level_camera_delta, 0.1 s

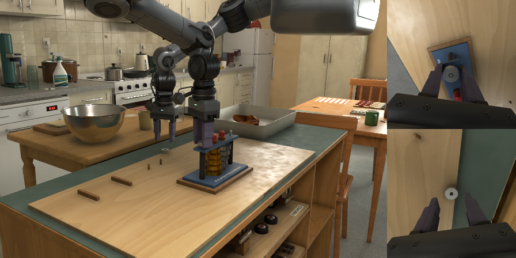R -102 352 1256, 0 100 0, -94 0 35, 48. L 30 280 962, 0 100 0, -48 0 88, 37. Base. Camera 425, 0 25 97, 100 -1 0

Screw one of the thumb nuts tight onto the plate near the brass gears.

R500500500 L500499500500446500500 B500500500
